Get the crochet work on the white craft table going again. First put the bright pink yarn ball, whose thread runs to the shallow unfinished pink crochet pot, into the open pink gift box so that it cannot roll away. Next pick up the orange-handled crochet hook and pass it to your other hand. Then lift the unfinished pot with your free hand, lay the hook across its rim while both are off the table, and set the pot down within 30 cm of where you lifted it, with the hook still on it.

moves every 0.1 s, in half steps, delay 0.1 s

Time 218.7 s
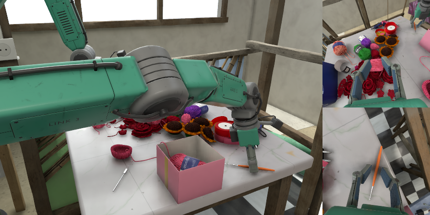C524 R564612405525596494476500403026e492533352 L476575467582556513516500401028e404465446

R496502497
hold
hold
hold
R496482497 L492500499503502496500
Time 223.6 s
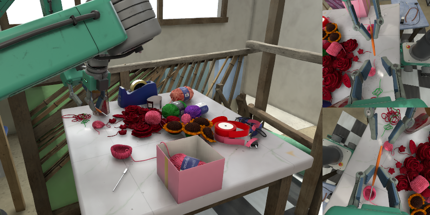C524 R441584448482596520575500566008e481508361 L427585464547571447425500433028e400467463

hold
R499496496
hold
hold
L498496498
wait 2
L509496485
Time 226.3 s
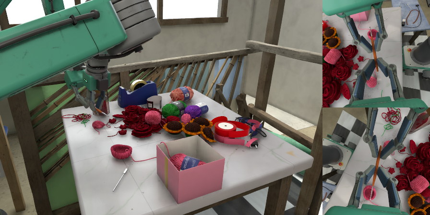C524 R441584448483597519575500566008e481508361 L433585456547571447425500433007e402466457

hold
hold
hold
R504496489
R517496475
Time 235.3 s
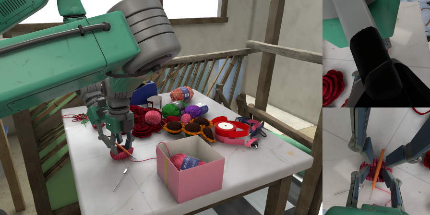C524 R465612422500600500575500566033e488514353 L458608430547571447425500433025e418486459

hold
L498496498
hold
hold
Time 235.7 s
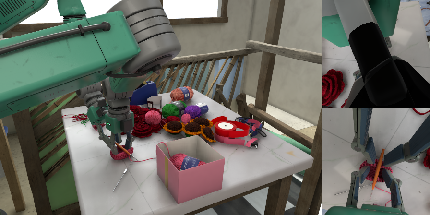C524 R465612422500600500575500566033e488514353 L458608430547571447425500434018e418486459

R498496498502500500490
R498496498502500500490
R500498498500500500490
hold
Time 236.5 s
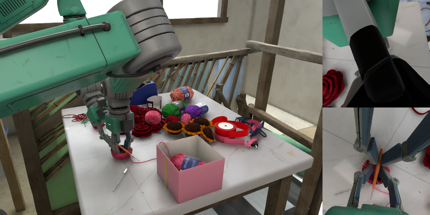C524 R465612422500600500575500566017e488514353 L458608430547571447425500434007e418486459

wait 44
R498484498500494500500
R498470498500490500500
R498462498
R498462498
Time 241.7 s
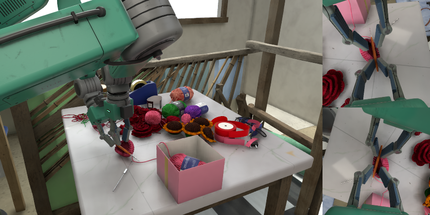C524 R466599422500600500571500570017e488507349 L458608430547571447425499434007e418486459

R521434471500500500540e507470459
R516450477500500500540e506480469
R508474487500500500524
hold
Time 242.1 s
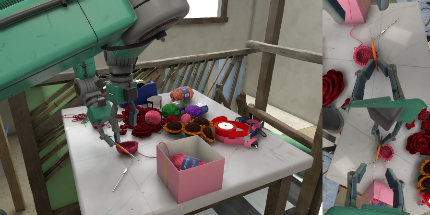C524 R470585417500600501571500570058e490499340 L458608430547571447425500434007e418486459

hold
hold
hold
hold
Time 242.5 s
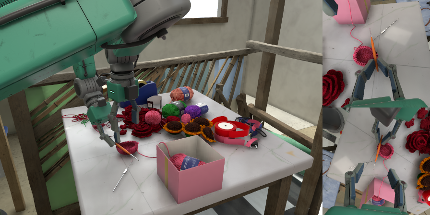C524 R470584417500600501571500570061e490499340 L458608430547571447425500434007e419486459

hold
R498496500
hold
hold
R498498500
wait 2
L498498500500500498519
hold
L498498500
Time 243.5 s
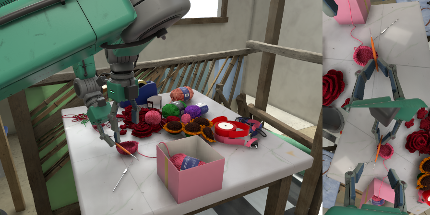C524 R470584417500600501571500570061e490499340 L458608430547570447425500433007e419486459

hold
hold
hold
L498494500
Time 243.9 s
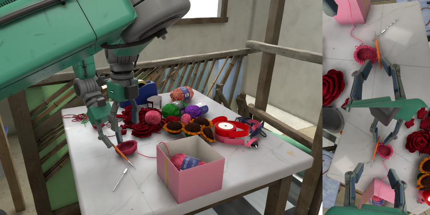C524 R470584417500600501571500570061e490499340 L458608430547570447425500434026e419486459

L490484508
L481472517
L475454526
L473440528
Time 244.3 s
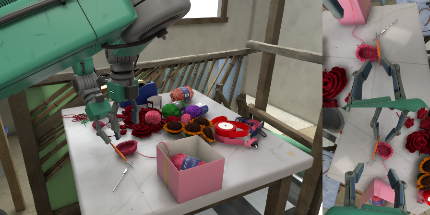C524 R470585417500600501571500570061e490499340 L456604432547570447425500433026e416483461

L475430528
L478426522
L483434517
L486450512
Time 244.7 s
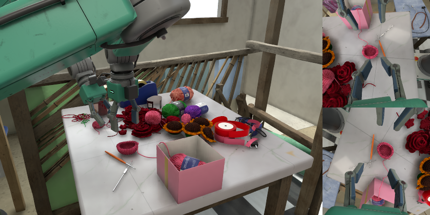C524 R470584417500600501571500570061e490499340 L451590438548570447425500433026e405471463

L493472505
hold
L498498498
L498498498
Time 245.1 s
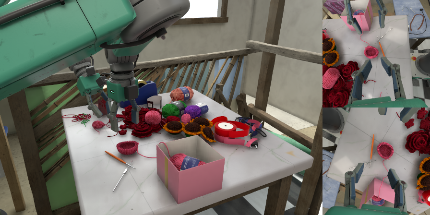C524 R470584417500600501571500570061e490499340 L450585439547570447425500433026e399466463

L499500496
L501514486500498500500
L503532472500494500495
L507552459500488500500
L509564449500486500500e571554454
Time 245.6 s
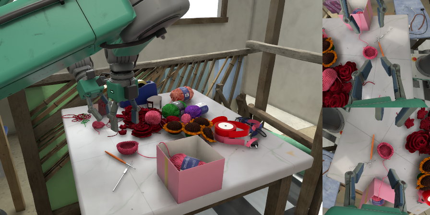C524 R470584417500600501571500570061e490499340 L451589437548570448427500432026e403469462

L510572445500488500500e577566445
L509570449502490500500e565568467
L509560463e544562502
L506546481e530550512
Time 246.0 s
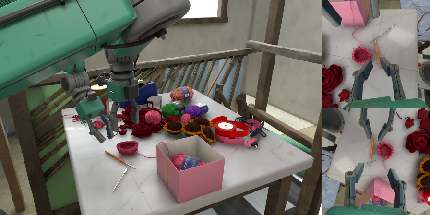C524 R470584417500600501571500570061e490499340 L453604426552571452432500426021e417481454

L503532492e520538514
L503522494e513528517
L501510496
hold
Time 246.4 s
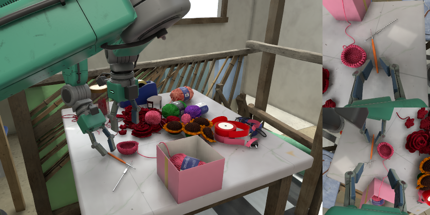C524 R470584417500600501571500570061e490499340 L454612424552571453433500426021e421489456

L498500498500500500490
L498500498500500500490
L498500498500500500490
hold
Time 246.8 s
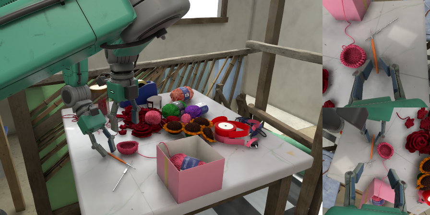C524 R470584417500600501571500570061e490499340 L454612424553571453433500426021e422489457

L500500500500500500484
hold
hold
hold
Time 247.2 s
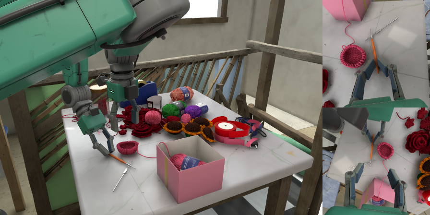C524 R470584417500600501571500570061e490499340 L454612424553571453433500426008e422489457

hold
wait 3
L498478500
L498456502
L494428513
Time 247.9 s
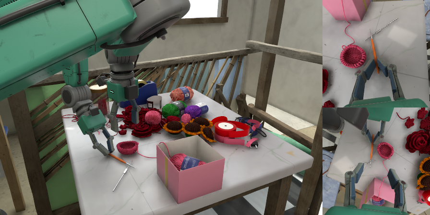C524 R470584417500600501571500570061e490499340 L454612424553571453433500426007e421488457

L486416530500504500500
L475422559500506500500
L465442583500508500500
L462456597498508500500e410476604
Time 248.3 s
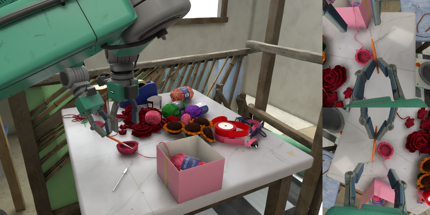C524 R470584417500600501571500570061e490499340 L452596430552571452432500427007e408475465

R497500504498500500484 L461460601498508500500e411482588
R493512515500502500500 L460462596500508500500e423480557
R490526531500504500460 L461466591502508500500
R488544547500504500460 L471474572502508502500
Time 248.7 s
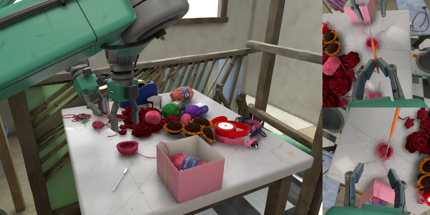C524 R470586418500600500572500570061e489500341 L444587450549570448428500431007e389469482

R486554554500506500460 L481480549
R487548548500506498464 L489490525
R492532535e489534539
R495514517
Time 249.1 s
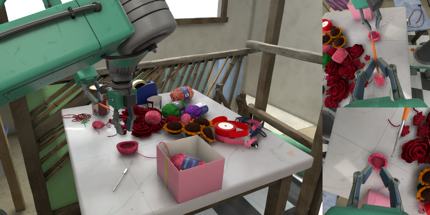C524 R467596429500600499574501567022e486507353 L440584462547571447425500433007e384466482

hold
R499498496502500500500 L501496496
R499496496
hold
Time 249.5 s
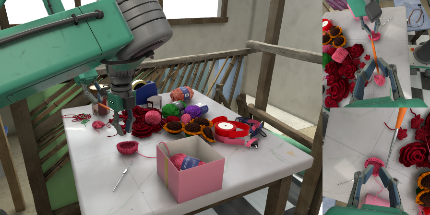C524 R467598431500600500575500567017e485509356 L439584462547571447425500433007e384466482

hold
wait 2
R501498496 L501496496
hold
hold
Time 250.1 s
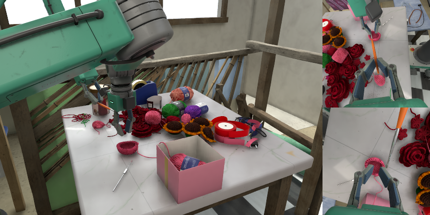C524 R467598431500600500575500567017e485509355 L440584462547571447425500433007e384466482

R498496498
hold
R501500496
R506516487
R512532480
R511546482
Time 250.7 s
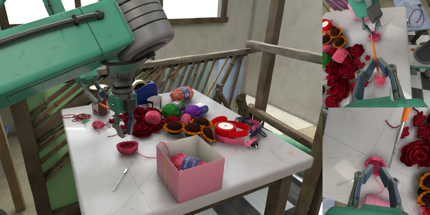C524 R468600430500600500575500567017e486510355 L440584462547571447425500433007e384466482

R506548489
R501544496e503532509 L498498498
R500532498500500500520e503530507
R500516498
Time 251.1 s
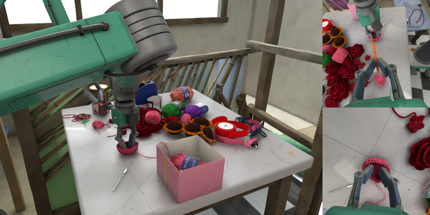C524 R469610428500600500575500567017e487514355 L440584462547571447425500433007e384466482

hold
hold
hold
R498498498
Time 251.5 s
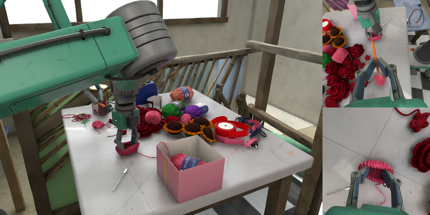C524 R469612428500600500575500567036e487516356 L440584462547571447425500433007e384466482

hold
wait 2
R498484498
R498472498
R500458498
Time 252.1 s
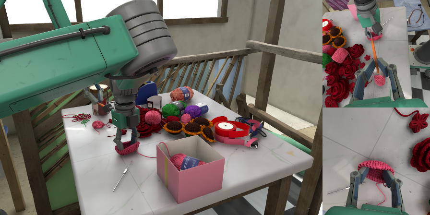C524 R469610428500600500575500567036e487516356 L440584462547571447425500433007e384466482

R500452498
R500446498e500476488
R498446498e500478488 L501496494
R498452498e500482490 L514498480
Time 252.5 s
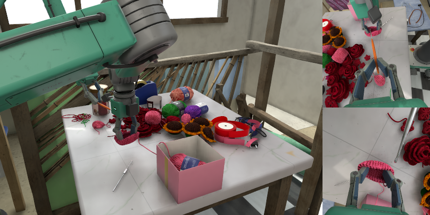C524 R469601428500600500575500567036e487510354 L440584462547571447425500433007e384466482

R498460498e499486494 L529502463
R501476496 L544504445
L553502434
L558500429500500498500e540516479
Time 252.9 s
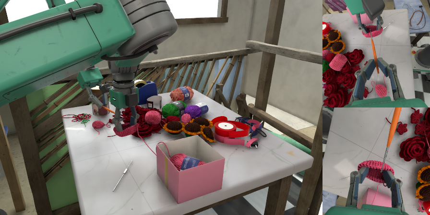C524 R469594428500600500575500567036e487506352 L447585454546571447425499434007e389467480

L557498431e541516477
L552498438e537514474
L546496447e534512472
L534496457e527510476
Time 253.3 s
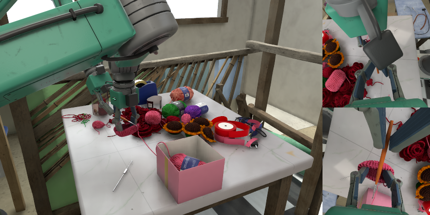C524 R469594428500600500575500567036e487507352 L458585440547571447425500434007e397469474

L526496468e521508484
L514496480
hold
hold
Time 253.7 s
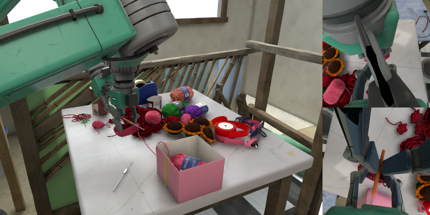C524 R469594428500600500575500567036e487507352 L463585435547571447425500434007e400470470

hold
hold
L498506498
L498512498
L498514498
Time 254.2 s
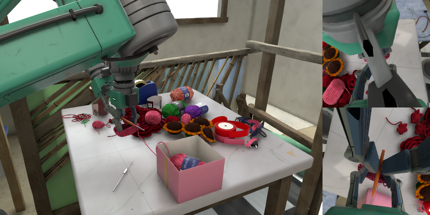C524 R469594428500600500575500567036e487507352 L463586435547570447425500434007e401471470

L498512498500500500518
hold
L498502498
hold
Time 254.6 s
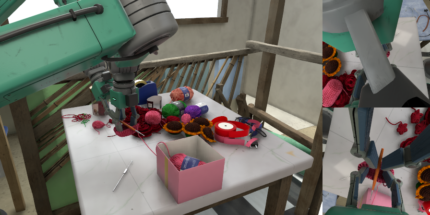C524 R469594428500600500575500567036e487507352 L463588435547570447425500434016e403473471

hold
hold
hold
hold
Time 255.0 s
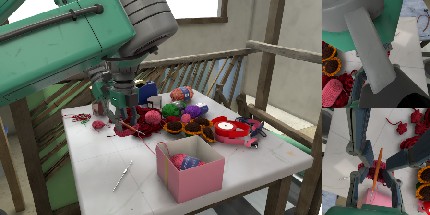C524 R469594428500600500575500567036e487507352 L463588435547570447425500434025e403473471

hold
R498500498 L498500498
R498512498 L498512498
R498526498 L498528498
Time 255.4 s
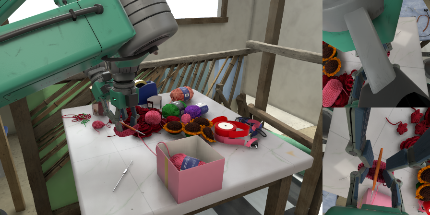C524 R469595428500600500575500567036e487507352 L463589435547570447425500434025e403473471

R498536498 L498540500
R500538498 L496544499
R498540498 L496544499
R498538498e505532507 L496542501
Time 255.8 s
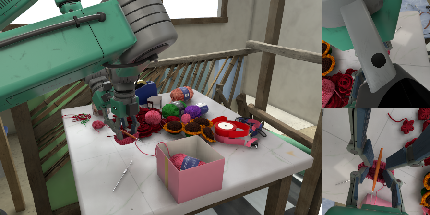C524 R469603428500600500575500567036e487510354 L463597435547570447425500434025e408479472

R500532498 L498536502
R500524498 L498530500
R498520498 L498526498
R496518497 L496520499
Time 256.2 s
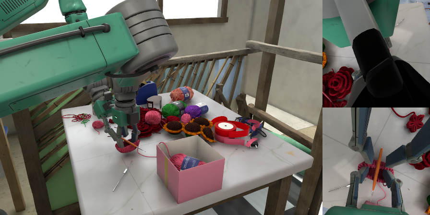C524 R469610428500600500575500567036e487515355 L463605436547570447425500434025e412486473

L496512499
R500500498 L498502498
hold
L499496496500500500475
hold
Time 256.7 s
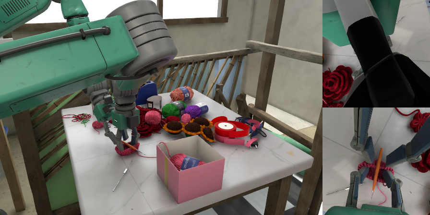C524 R469612428500600500575500567036e487516356 L462608436547570447425500434025e414488474

hold
hold
hold
hold
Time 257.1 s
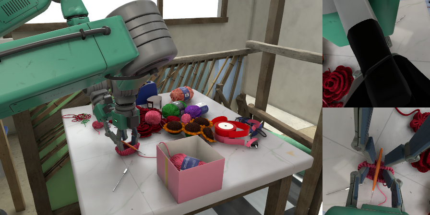C524 R469612428500600500575500567036e487516356 L462608436547570447425500434010e414488474

R498498498500500500490
R498498498500500500490
R498498498500500500490
R500496498500500500490
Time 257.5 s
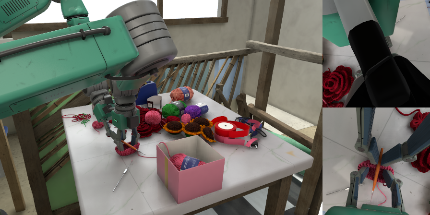C524 R469612428500600500575500567035e487516356 L462608436547570447425500434007e414488474

R500496498502500500490
hold
R498498498
hold
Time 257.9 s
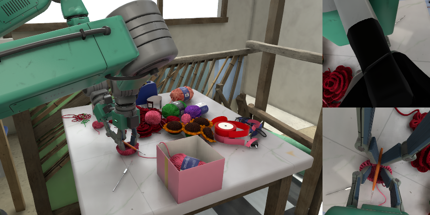C524 R469612428499600501575500567024e487516356 L462608436547570447425500434007e414488474

R498498498500500500497
hold
hold
hold
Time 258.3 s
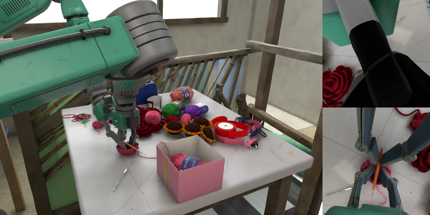C524 R469612428499600500575500567013e487516356 L462608436547570447425500434007e414488474

hold
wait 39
R500486500500498498506
R500476500500496498500
R498470498500494500500
